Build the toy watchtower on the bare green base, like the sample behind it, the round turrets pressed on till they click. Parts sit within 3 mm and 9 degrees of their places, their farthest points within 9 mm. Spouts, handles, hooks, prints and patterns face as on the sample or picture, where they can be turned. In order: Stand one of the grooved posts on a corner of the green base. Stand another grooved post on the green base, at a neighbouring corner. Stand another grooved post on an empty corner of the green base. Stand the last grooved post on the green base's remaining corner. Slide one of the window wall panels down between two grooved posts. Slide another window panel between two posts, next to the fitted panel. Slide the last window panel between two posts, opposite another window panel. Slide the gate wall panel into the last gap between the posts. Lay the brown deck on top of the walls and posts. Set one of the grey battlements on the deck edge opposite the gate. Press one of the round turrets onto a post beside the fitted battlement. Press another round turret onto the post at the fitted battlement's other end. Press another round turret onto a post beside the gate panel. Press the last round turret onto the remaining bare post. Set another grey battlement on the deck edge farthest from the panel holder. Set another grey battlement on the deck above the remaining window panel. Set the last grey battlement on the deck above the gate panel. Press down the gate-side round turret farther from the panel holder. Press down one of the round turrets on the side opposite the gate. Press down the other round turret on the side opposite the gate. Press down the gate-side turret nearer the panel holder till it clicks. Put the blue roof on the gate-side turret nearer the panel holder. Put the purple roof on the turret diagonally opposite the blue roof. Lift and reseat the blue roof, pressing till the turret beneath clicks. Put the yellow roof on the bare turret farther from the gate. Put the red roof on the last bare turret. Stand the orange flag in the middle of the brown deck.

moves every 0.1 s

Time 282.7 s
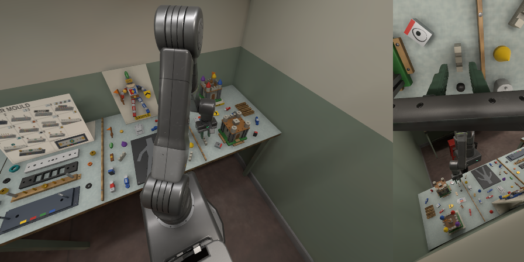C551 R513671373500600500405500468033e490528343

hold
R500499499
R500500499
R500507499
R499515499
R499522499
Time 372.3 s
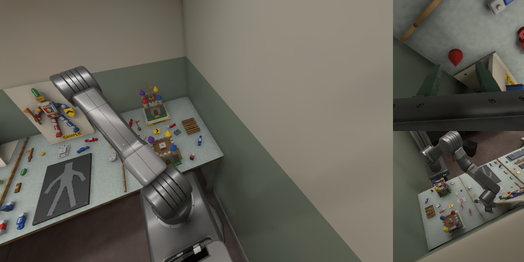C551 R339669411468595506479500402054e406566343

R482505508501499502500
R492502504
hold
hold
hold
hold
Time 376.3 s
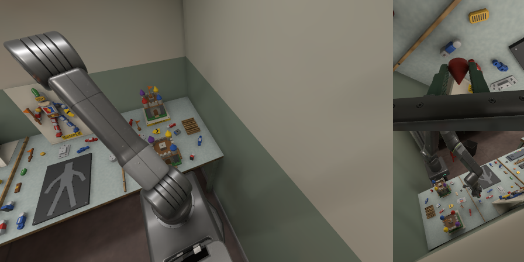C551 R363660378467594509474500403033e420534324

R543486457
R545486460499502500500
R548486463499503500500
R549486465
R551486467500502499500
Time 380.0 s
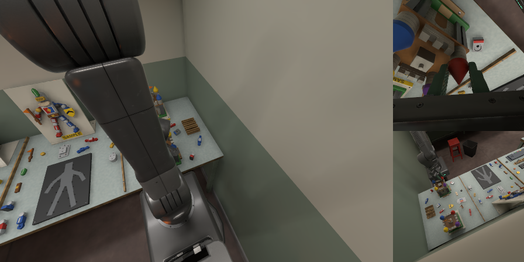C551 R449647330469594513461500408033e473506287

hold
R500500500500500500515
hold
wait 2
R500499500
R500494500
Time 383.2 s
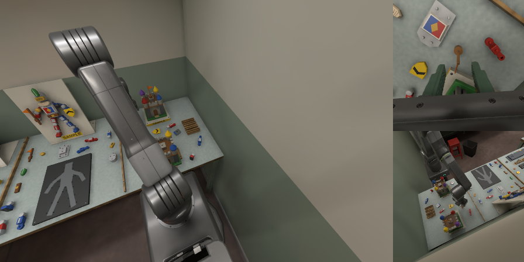C551 R403660399500600499415500553042e430537338

hold
hold
R501498499
R502498498
hold
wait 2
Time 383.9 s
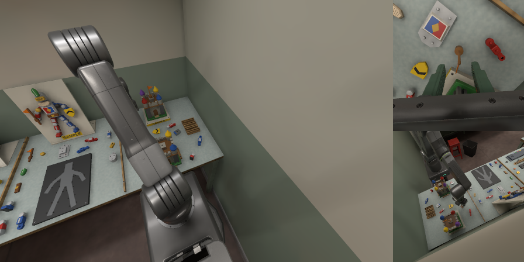C551 R403659399500600500415500553042e431537338

R501506500500501500500
R501514500500503500500
R500522500501504500500
R500527499501504500500
R501529499
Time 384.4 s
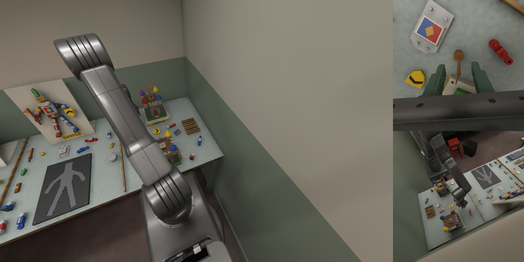C551 R403670399500600500418500558042e428541341

R501527499
R501525499
R501523499
R501517500
R501511500
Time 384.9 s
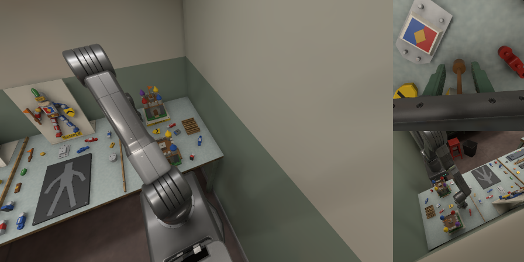C551 R403683399500600500418500558042e424550346

R500506499
hold
hold
R501499499500500500468
hold
R501499500
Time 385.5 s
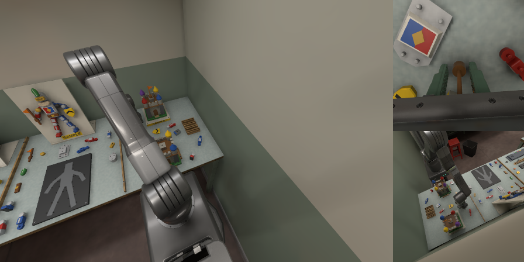C551 R403684399500600500418500558023e423551347

hold
hold
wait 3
R501491499
R501481499
R501470499
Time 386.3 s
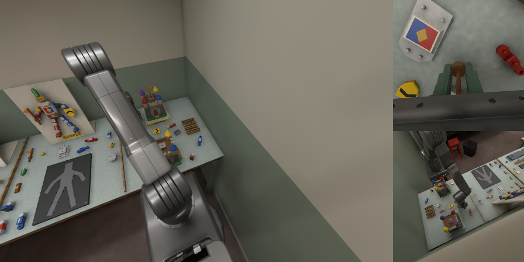C551 R403678399500600500418500558020e424548345

R502463498
R505458495500501500500
R509456491
R516456484499502500500
R523459476499504500500
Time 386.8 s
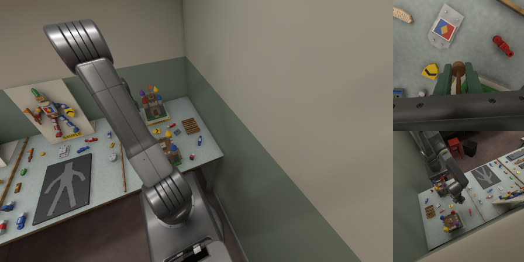C551 R408655393500600500420500560020e433533335

R530466469500505500500
R536472464500506500500
R538475462500506500500
R539476461500506499500
R540477460499506499500
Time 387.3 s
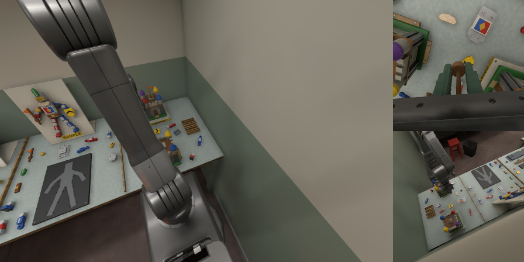C551 R428640374500600501427499569020e450516316

R540478459499507500500
R539478459500507500500
R539479460500506499500
R540487460499506499500
R538498461499506500500
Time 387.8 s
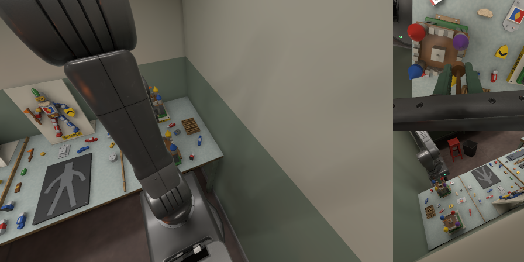C551 R449631352500600500436500577020e468507293

R528514471500505500500
R517527483500503499500
R508528493
R503521497
R501511499
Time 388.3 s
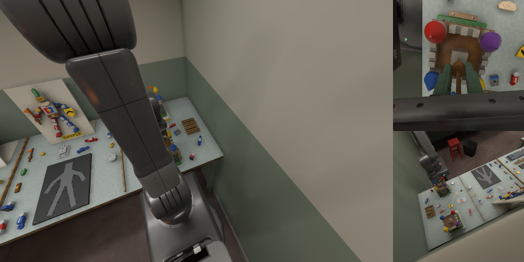C551 R456643345501600500439500579020e468507294

hold
hold
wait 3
R499500500
hold
hold
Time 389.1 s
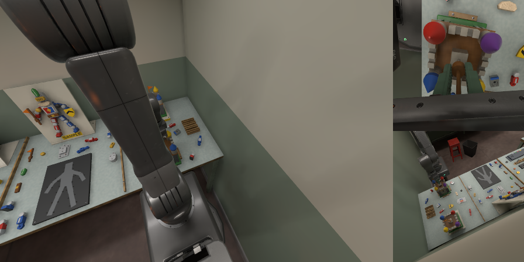C551 R456643345500600500439500579020e467507295

R500500500
hold
R500501500
R500506500
R500510499
R500511500
R500509500
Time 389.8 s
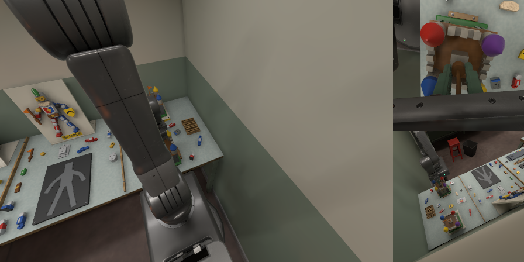C551 R456647345501600500439500579020e465508299

R500508500
R500508499
hold
hold
R500504500
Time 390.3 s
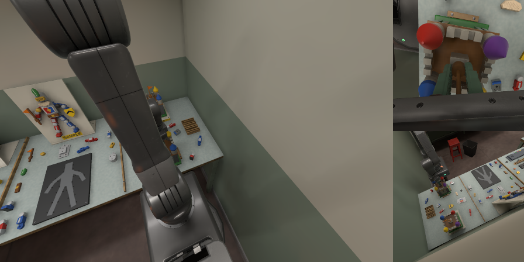C551 R456649345500600500439500579020e463509302

R500505500
hold
hold
R500500500
hold
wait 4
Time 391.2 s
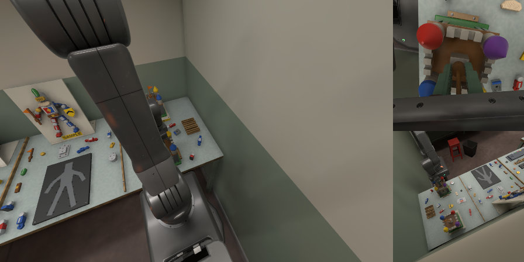C551 R456649345501600500439500579020e463509302

hold
hold
R500500500500500500515
hold
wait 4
R500498499
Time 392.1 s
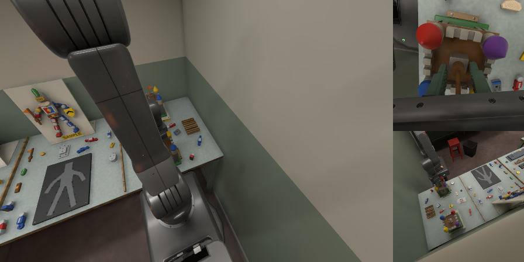C551 R456649345501600500439500579035e463509302

R501494499
R501487499
R500476500
R500466500
R500460499
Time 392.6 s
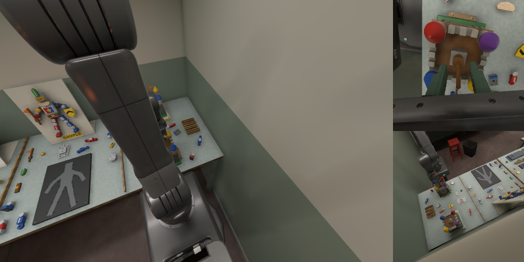C551 R456639345500600500439500579035e470506291

R499459501
R493461507
R484466515499500500540
R471478525499500500540
R463489533500500500540
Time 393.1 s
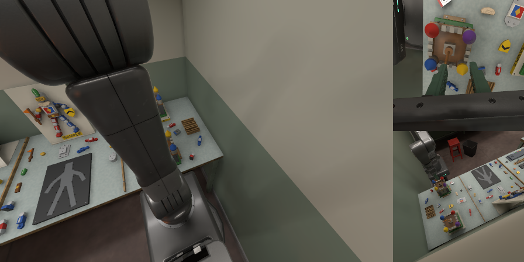C551 R449620352500600500439500579035e474505283

R464494533500500500540
R470496527500500500532
R478497519
R486497512
R493498506
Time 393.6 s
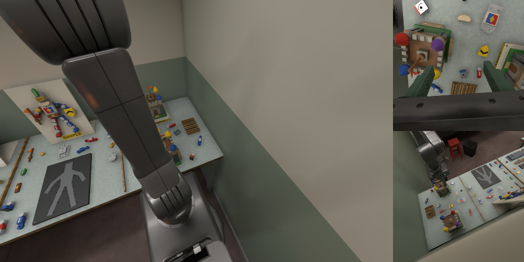C551 R434618364501600500439501579080e465507295

hold
hold
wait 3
R501500499
hold
R501499499
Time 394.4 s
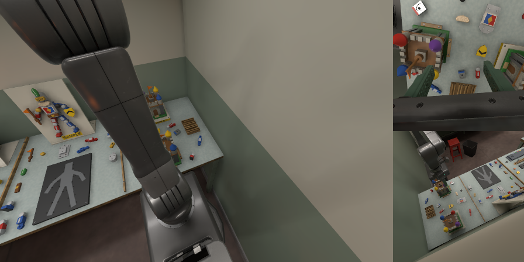C551 R434618365500600500439500579080e465507295

hold
hold
hold
hold
hold
